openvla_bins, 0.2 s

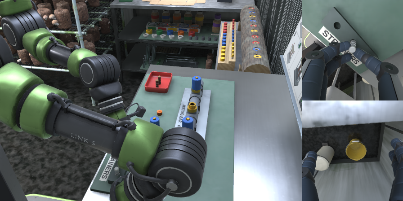R -21 261 547, 4 81 58, 98 9 -19, 126, tips 0 -75 146, 12 74 147, -12 74 147. L -86 143 766, 1 79 62, 48 54 -69, 3, tips 0 10 145, 12 -12 147, -12 -8 145. Base. Camera 617, -4 -81 -58

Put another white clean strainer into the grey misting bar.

128 128 128 128 128 128 255 128 128 128 128 128 128 128 128 128 133 104 116 128 128 128 0 128 128 128 128 128 128 128 128 128 128 128 128
